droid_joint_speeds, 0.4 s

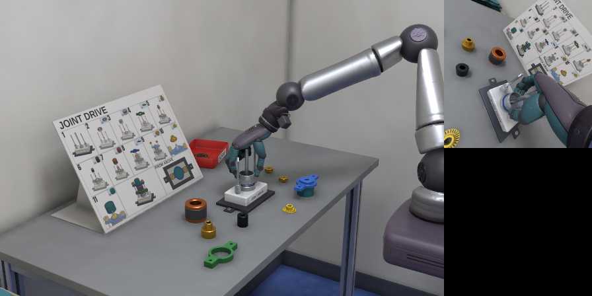R joints 53 43 72 105 -45 30 0, 556 73 80, 0 0 -100, 82 57 0, 38, tips 16 21 124, 23 74 125, 6 73 124, -10 43 56, -22 42 51. Torso joints 601. Base. Camera -253 1469 749, 50 -79 -35, -84 -54 0

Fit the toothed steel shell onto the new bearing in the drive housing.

[-0.01, 0.00, -0.01, 0.00, 0.00, -0.01, 0.01, 0.76, -0.003, -0.015, 0.005, 0.002, 0.010, 0.003, 0.000, 0.004, 0.002, 0.000, 0.000, 0.000, 0.000, 0.000, 0.000, 0.000, 0.000, 0.000, 0.000]
